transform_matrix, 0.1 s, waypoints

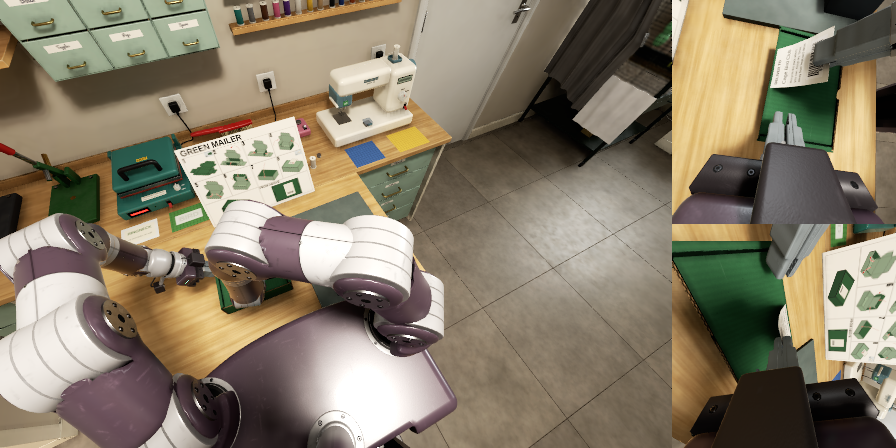R 399 59 131, 64 -3 -77, 77 -2 64, 0. L 441 157 113, -3 -59 -81, -100 3 1, 6. Base. Camera 6 -27 874, 48 -23 -84, -43 -90 0
right matrix: 0.040 0.769 0.638 0.399 0.999 -0.024 -0.034 0.059 -0.011 0.639 -0.769 0.131; gripper: 0.000
left matrix: -0.021 -0.999 -0.029 0.441 -0.809 0.034 -0.586 0.157 0.587 0.011 -0.810 0.113; gripper: 0.006
base: 0.000 0.000 0.000

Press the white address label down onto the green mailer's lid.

right matrix: 0.039 0.768 0.639 0.384 0.999 -0.023 -0.032 0.061 -0.010 0.639 -0.769 0.111
left matrix: -0.024 -0.999 -0.027 0.437 -0.811 0.035 -0.583 0.103 0.584 0.008 -0.812 0.113; gripper: 0.008
base: 0.000 -0.001 0.000
